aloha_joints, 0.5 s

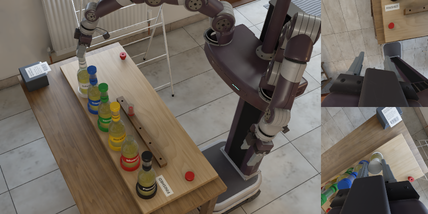R joints 29 53 19 47 4 41 -10, 607 -484 299, 32 -12 -94, -38 -92 -1, 40. L joints 41 -6 37 118 24 27 -82, 305 344 337, 19 -8 -98, -35 -94 0, 60. Torso joints 873. Base. Camera 986 795 1478, -35 -53 -77, -86 51 4
[0.716, -0.097, 0.647, 2.057, 0.414, 0.473, -1.436, 0.64, 0.513, 0.920, 0.333, 0.816, 0.078, 0.721, -0.168, 0.43, 0.873, 0.000, 0.000, 0.000]

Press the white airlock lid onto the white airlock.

[0.717, -0.095, 0.649, 2.056, 0.416, 0.472, -1.440, 0.64, 0.512, 0.927, 0.335, 0.815, 0.080, 0.715, -0.169, 0.64, 0.873, 0.000, 0.000, 0.000]
